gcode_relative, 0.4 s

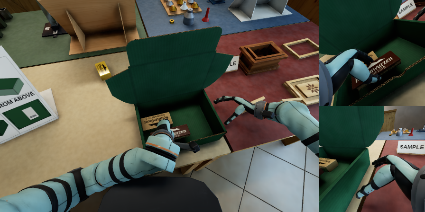R 431 -241 51, -17 75 -64, 97 22 0, 81, tips 13 -10 103, 17 89 104, 3 90 105. L 331 -35 61, 8 -28 -96, -96 -27 0, 36, tips 13 -15 104, 18 -63 106, 3 -64 105. Base. Head 1 50. Camera 141 -1 558, 53 1 -85, 2 -100 0

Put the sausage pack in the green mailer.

T2 G91 G1 X0.1 Y0.0 Z-32.5 A0.0 B0.0 C0.0 S21.8
